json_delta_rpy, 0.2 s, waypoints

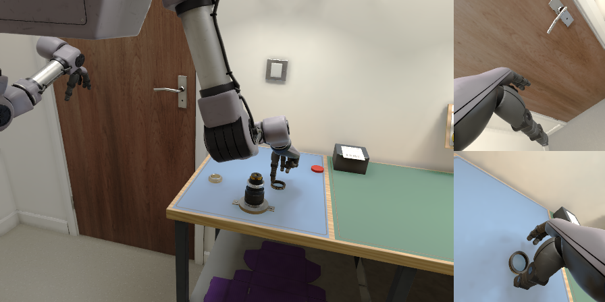R 404 -431 48, 0 1 -100, 94 -34 0, 79, tips 15 0 124, 25 94 125, 5 94 126, -11 40 66, -27 38 59. L 419 353 252, 17 30 -94, -98 -2 -18, 96, tips 15 12 123, 26 -105 124, 5 -106 125, -16 -106 122, -40 -102 103. Base. Camera -574 -470 544, 89 21 -40, 25 -97 5

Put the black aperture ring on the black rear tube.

{"right": {"position": {"x": -0.3, "y": -0.1, "z": -5.1}, "rotation": {"roll": -0.1, "pitch": -0.1, "yaw": -0.1}, "thumb": {"thumb_x": 0.1, "thumb_y": 0.9, "thumb_z": 0.0}, "index": {"index_x": 0.0, "index_y": -0.5, "index_z": -0.1}, "middle": {"middle_x": 0.0, "middle_y": -0.4, "middle_z": 0.0}, "ring": {"ring_x": -0.2, "ring_y": 0.1, "ring_z": -0.1}, "little": {"little_x": -0.3, "little_y": -0.1, "little_z": 0.1}}, "left": {"position": {"x": 0.2, "y": -0.2, "z": 0.0}}, "base": {"forward": 0.1, "left": 0.0, "turn_left": 0.0}}
